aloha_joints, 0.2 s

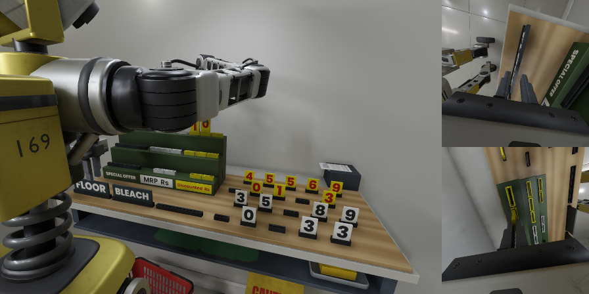R joints 98 32 -83 71 93 -103 140, 537 -198 268, 0 0 -100, -99 17 0, 5. L joints 103 44 -121 127 -96 67 -18, 329 157 93, 0 0 -100, 98 -17 0, 22. Torso joints 482. Base. Camera -298 -344 399, 96 10 -28, 11 -99 2
[1.795, 0.764, -2.109, 2.224, -1.677, 1.173, -0.309, 0.20, 1.707, 0.559, -1.452, 1.247, 1.621, -1.791, 2.441, 0.04, 0.482, 0.000, 0.000, 0.000]

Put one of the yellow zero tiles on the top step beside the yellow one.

[1.795, 0.764, -2.109, 2.223, -1.677, 1.173, -0.309, 0.20, 1.688, 0.566, -1.455, 1.260, 1.611, -1.773, 2.445, 0.00, 0.482, 0.000, 0.000, 0.000]
